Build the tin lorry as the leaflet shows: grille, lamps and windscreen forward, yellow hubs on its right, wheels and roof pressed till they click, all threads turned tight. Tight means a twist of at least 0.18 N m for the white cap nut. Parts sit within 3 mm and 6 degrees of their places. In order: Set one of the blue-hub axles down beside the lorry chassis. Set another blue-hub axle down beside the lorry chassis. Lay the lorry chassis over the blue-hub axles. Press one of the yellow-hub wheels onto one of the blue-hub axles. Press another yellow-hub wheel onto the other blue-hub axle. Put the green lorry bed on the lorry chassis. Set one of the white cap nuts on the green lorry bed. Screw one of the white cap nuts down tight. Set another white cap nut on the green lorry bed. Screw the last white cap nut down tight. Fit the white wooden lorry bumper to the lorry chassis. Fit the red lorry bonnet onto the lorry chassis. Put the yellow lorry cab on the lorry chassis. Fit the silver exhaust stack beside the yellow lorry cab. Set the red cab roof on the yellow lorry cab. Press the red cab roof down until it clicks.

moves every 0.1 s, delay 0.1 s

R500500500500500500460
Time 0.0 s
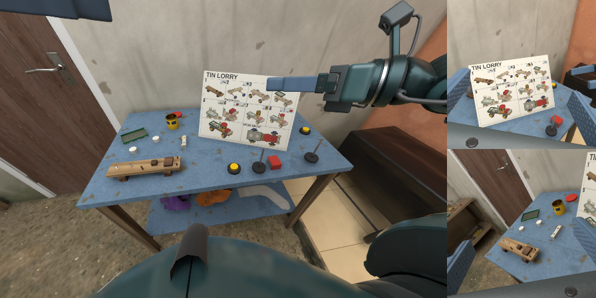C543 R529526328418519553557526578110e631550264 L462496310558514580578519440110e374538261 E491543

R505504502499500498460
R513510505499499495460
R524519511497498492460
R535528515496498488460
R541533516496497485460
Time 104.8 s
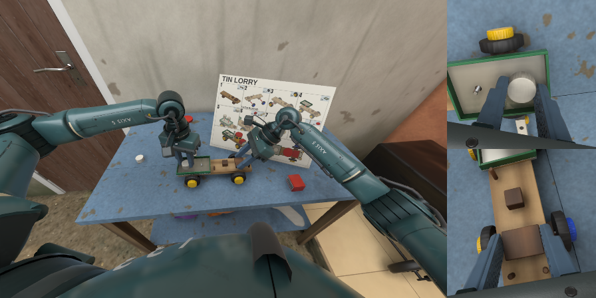C544 R515600340439579495492501600042e590576283 L469599336500600500407500536030e399547309 E513544

L500499500500512500500
hold
hold
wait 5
L500499499500475500511
L500499499500450500500
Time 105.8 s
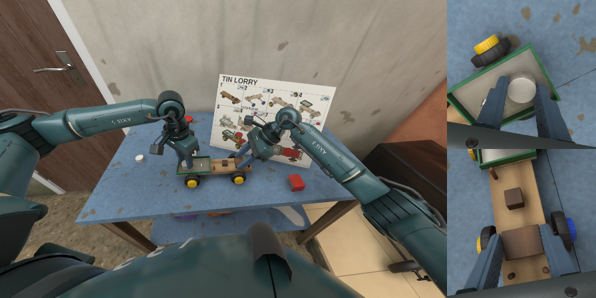C544 R515600340438579495492501600042e590576283 L469599336500600500421500561030e399547309 E513544

L500500500500442500500e500500500
L500501500500442500500
L500500500500441499500
L500500500500441499500
L500500500500442500500
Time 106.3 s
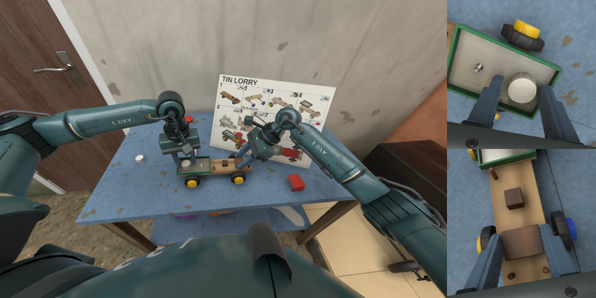C544 R515600340438579495492501600042e590576283 L469599336500600500407500462041e399548309 E513544

L500500500499442500500e501498501
L500500500499442500500
L500500500500441500500
L500500500500442500500
L500500500500445500500
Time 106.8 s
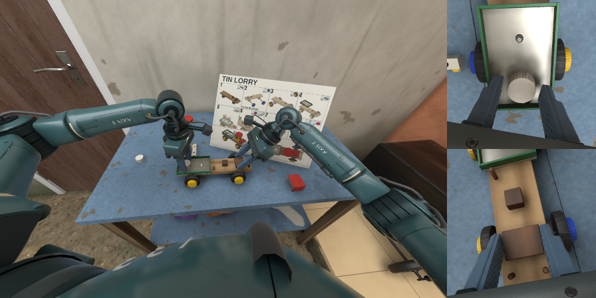C544 R515600340438579495492501600042e590576283 L469598336500600500494500400041e399548309 E513544

L500500500500458500500
L500500500500473500500
L500500500500480500500
L500500500500481500500
L500500500500481500500
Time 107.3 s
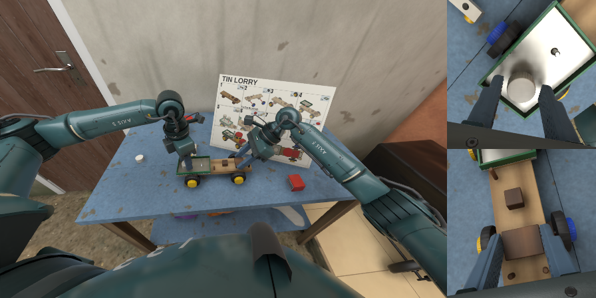C544 R515600340438579495492501600042e590576283 L469598336500600500561500421041e399550309 E513544

L500500500500478500500
L500500500500464500500
L500500500500449500500
L500500500500443500500e500500500
L500500500500442500500
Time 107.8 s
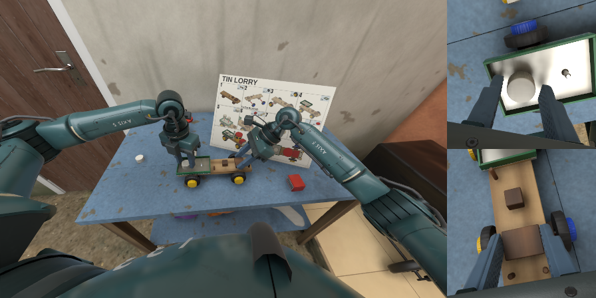C544 R515600340438579495492501600042e590576283 L469598336500600500596500471041e399551309 E513544

L500500500500442500500
L500500500499442500500
L500500500499441500500
L500500500500441500500
L500500500500441500500e500500500
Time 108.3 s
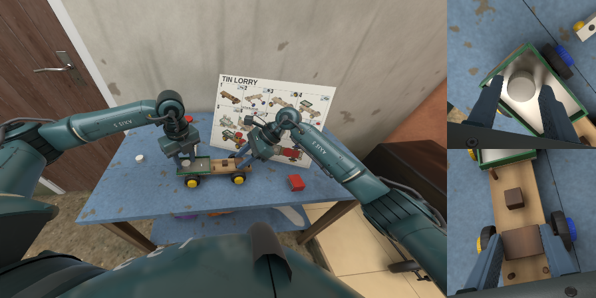C544 R515600340438579495492501600042e590576283 L469598336500600500568500573041e400552309 E513544

L500500500500450500485
L500500500500491500500
L500500499500535500500
L500500500500555500500
L500500500500559500500
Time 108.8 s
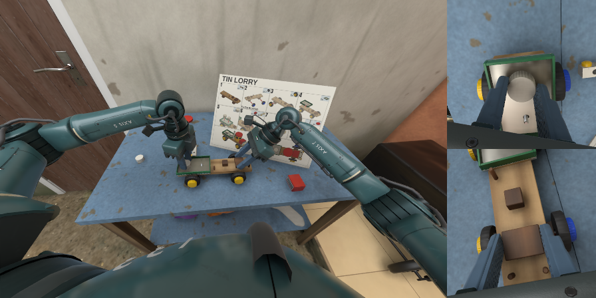C544 R515600340438579495492501600042e590576283 L469598336500600500535500594030e400552309 E513544

L500500500500559500494
L500500500500559500500
L500500500501558500500e499495500
L500500500501558500500
L500500500500558500500
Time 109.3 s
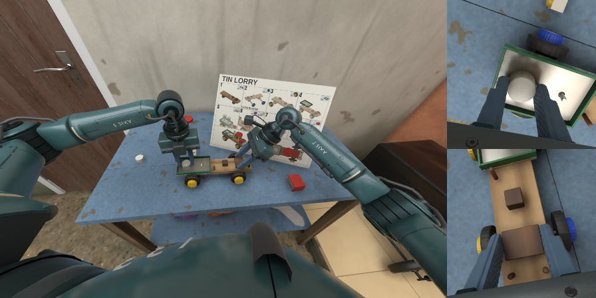C544 R515600340438579495492501600042e590576283 L469598336500600500600500508030e399551309 E513544

L501500500500559500500
L501500500501559500500
L500500500501556500500
L500500500500542500500
L500500500500527500500
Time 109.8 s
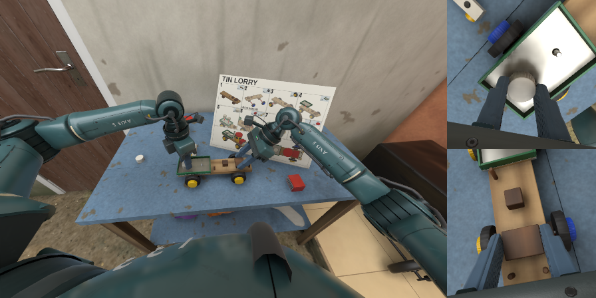C544 R515600340438579495492500600042e590576283 L469599336500600500552500415030e399550309 E513544

L501500500501521500500
L501500500501519500500e501497501
L501500500500519500500
L500500500500519500500
L500500500501519500500
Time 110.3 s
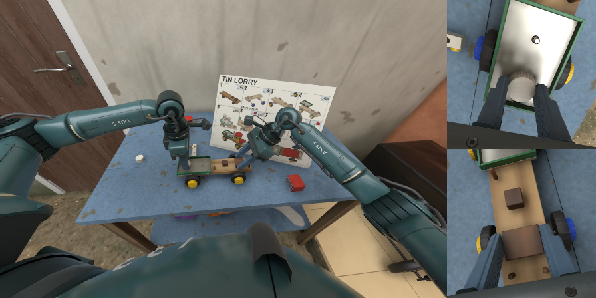C544 R515600340438579495492501600042e590576283 L469599336500600500511500401030e399549309 E513544

L501500500501519500500
L501500500501519500500
L501500500500519500500
L501500500500520500500
L500500500501522500500
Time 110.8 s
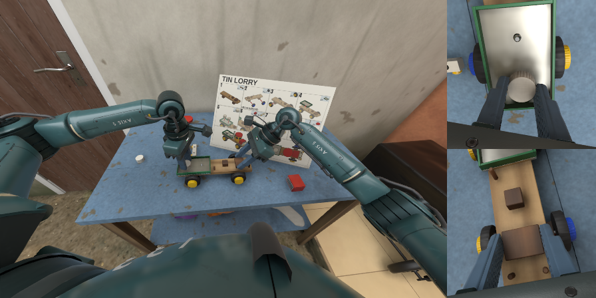C544 R515600340439579495492501600042e590576283 L469599336500600500474500403030e399549309 E513544

L500500500501536499500
L500500500500551499500
L501500500500557500500e500495501
L500500500500478500500
hold
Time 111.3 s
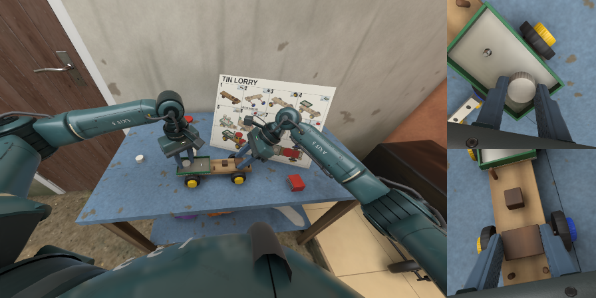C544 R515600340439579495493501600042e590576283 L469599336500600500415500448030e399548309 E513544

hold
hold
hold
L499500500500505500490
L499500500500510500500
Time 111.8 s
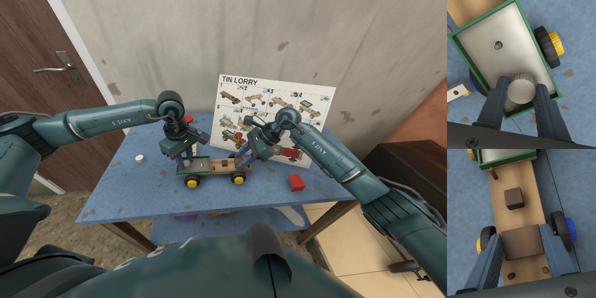C544 R514600340439579495493501600042e590576283 L469599336500600500443500418029e399548309 E513544

L500500500500512500500
L500500500500511500500
hold
hold
L499500500501501500500
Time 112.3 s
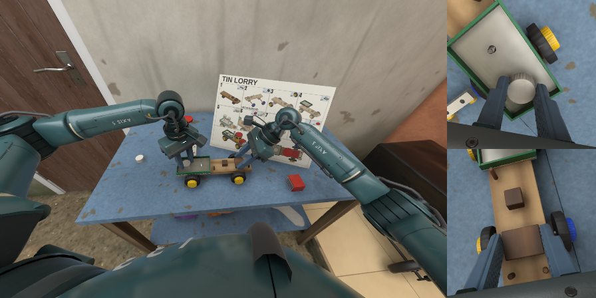C544 R514600340439579495493501600042e590576283 L469599336500600500430500429029e399548309 E513544

hold
hold
L500500501500502500500
L500500501500504500500
L500500500500504500500
